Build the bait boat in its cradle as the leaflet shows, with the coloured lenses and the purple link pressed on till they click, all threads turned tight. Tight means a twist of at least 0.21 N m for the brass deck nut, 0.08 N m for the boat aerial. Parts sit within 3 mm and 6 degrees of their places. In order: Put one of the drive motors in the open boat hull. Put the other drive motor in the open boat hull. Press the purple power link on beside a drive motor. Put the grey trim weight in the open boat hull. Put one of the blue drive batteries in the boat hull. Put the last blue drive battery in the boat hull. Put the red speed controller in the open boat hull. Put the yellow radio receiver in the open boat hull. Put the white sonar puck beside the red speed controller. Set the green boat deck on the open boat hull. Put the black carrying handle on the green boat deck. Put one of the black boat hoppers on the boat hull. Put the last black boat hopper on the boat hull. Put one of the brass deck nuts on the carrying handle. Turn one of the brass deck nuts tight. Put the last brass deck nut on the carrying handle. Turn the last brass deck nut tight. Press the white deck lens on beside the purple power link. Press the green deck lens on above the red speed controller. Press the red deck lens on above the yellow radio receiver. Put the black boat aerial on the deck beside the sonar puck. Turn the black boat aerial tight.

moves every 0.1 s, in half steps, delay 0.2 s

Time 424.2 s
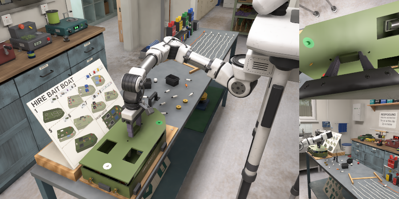C533 R480673450500600501455500411056e520614530

hold
hold
R500502503
R500504503499502498500
R500508503
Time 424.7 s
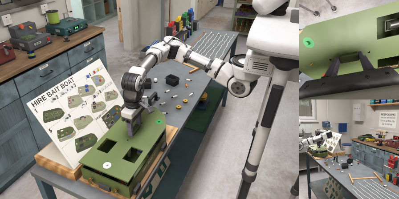C533 R480672450500600501455501411056e520613530

R500508500500500500500
R500506500
hold
R499500498
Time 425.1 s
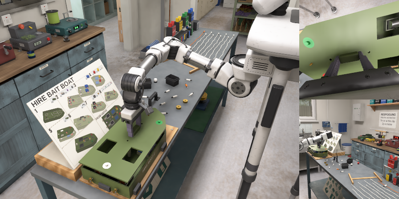C533 R479673451500600500455500411056e520614530

hold
hold
R500508500
R500518500
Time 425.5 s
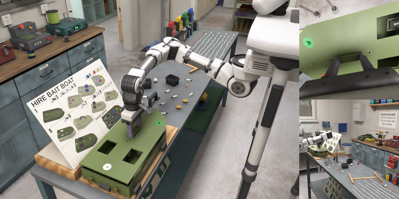C533 R479675451501600501455501411056e520615530

R500524500
R502522499
R502516499
R500506500
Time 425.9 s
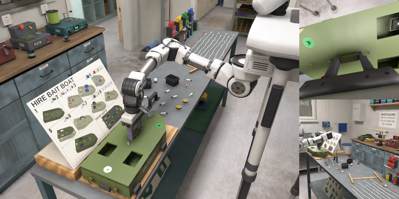C533 R479679451500600501455501411056e520616530

R500502500
hold
hold
R500498500500500500500
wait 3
R500500500500500500510
R500500500500500500508
hold
hold
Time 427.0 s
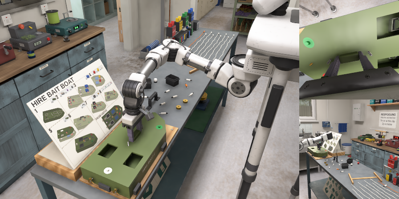C533 R480680451500600500455500411056e520617531

hold
hold
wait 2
R500474500502500499500
R500446503
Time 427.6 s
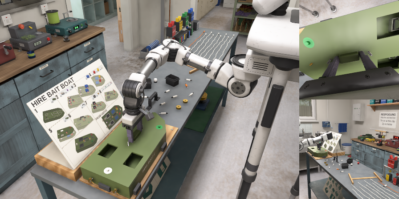C533 R480680451500600500455500411064e520617531

R501426509500504500500
R504422526500508500500
R513448562500522500500
R520482596500538500500
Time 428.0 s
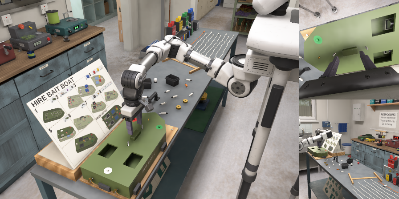C533 R480668452500600501453501412064e521613531

R522504612500550500500
R522514615500556500470
R523518614500562500500
R523518614500566500500
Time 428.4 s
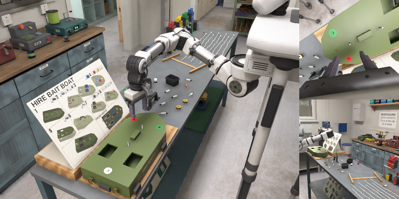C533 R484664473500600500429500429064e533608544

R524516611500566500500e575524567
R522516610500566500500e572532559
R521518611500568500500
R524518611500568500500
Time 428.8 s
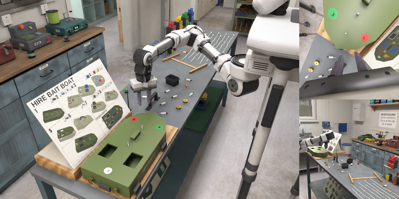C533 R490668497500600500404500471034e550610560

R525518613500564500500
R523518614502558499500
R520518606502548499500
R518516593500538500500
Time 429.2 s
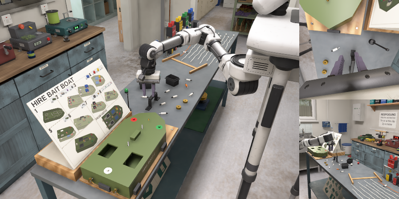C533 R494672518500600499401500515034e568612570

R514510571500526500500
R511508549502516499500
R506504525502508499500
hold
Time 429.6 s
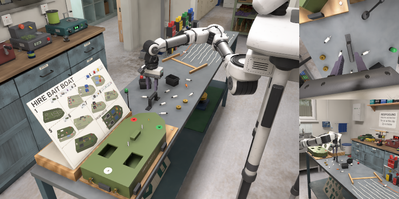C533 R498675540500600499410500544034e581614573

hold
R500500500
R500504500
R501520502
R501540502
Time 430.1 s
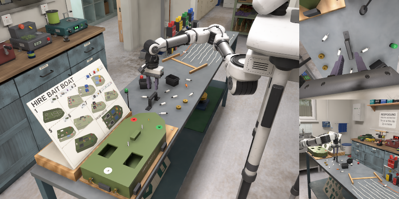C533 R499675542500600500411500546034e583614574

R501552502
R500556500
R502548499
R500536500
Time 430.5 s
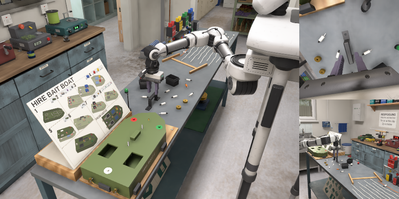C533 R499684542500600500411500546034e582617575

R500520500
hold
hold
R500500500500498500466
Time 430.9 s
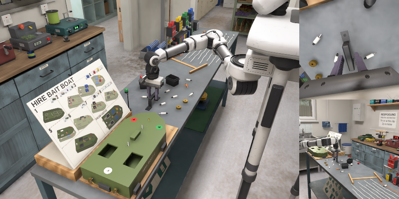C533 R499691542500600500411500546034e582621575

hold
hold
hold
hold
hold
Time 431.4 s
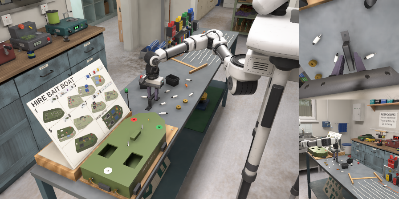C533 R499691542500600500411500546022e582621575

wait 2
R500468500
R498438494
R493432463
R483440426
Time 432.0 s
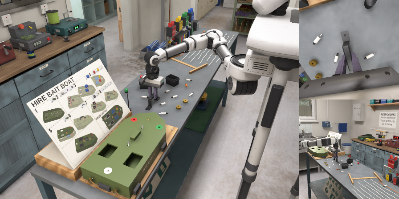C533 R499689542500600500411500546017e582620575

R479444402500500500500
R479444392
R477448386e428476468
R474454383e415500468
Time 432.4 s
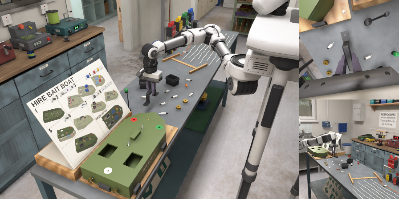C533 R496675528500600500411500546017e575612571

R473468381e411500458
R475478380e413486447
R475480377e413482437
R474482376e405510433
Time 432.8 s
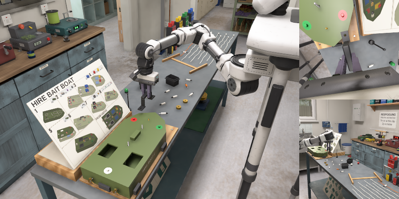C533 R491665503500600500411500546017e557609564

R474488376e408516428
R474494378e417504419
R476498384501500502500
R480500394
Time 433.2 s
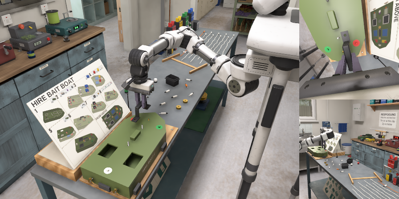C533 R485661477501600500411501546017e537609549

R484506420
R490510448
R496508474
hold
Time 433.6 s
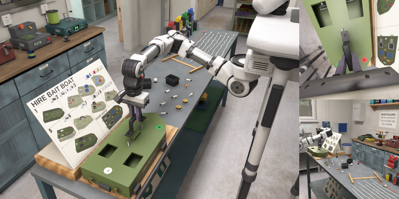C533 R480662454500600501411500546017e524608532

hold
hold
hold
R500512500
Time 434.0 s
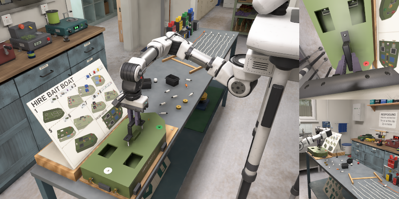C533 R480663451500600500411500546017e522608530

R503522500497498500500
R503520500
R501514502
R500508500
